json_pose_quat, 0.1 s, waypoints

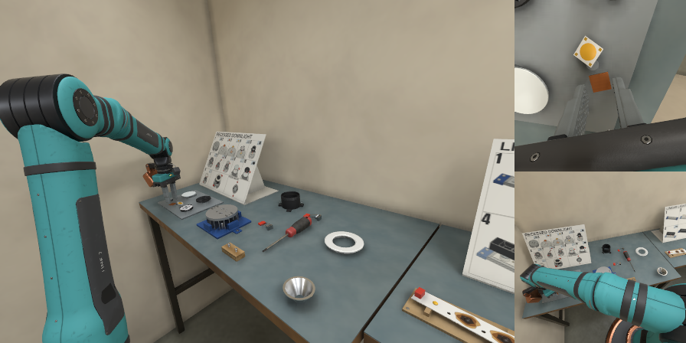R 377 564 35, 0 0 -100, -85 -53 0, 30. Camera 176 -485 399, 51 81 -28, 83 -55 -11
{"arm": {"position": [0.377, 0.564, 0.035], "rotation": [0.001, -0.874, 0.486, -0.001], "gripper": 0.030}}

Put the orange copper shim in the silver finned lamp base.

{"arm": {"position": [0.377, 0.564, 0.017]}}
